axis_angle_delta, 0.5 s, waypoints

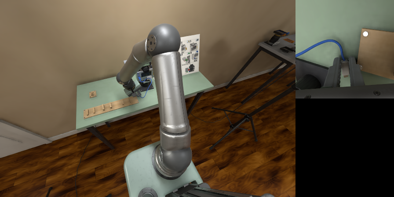R 506 10 18, 6 -37 -93, -15 91 -38, 14. Base. Camera 1 124 665, 56 -21 -81, -35 -94 0

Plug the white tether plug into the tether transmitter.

position: -2.6 -0.2 -0.1; rotation: 0.97 0.18 0.14 12.6; gripper: 1.3
base: 0.0 0.0 0.0
